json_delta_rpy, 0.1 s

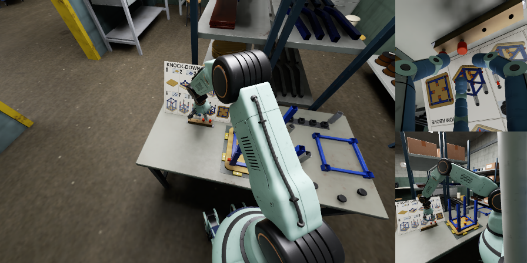R 589 36 97, 14 -20 -97, 99 10 12, 35, tips 0 -26 146, 22 13 146, -22 13 147. Base. Camera 42 195 783, 54 -12 -84, -21 -98 0

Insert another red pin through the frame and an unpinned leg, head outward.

{}
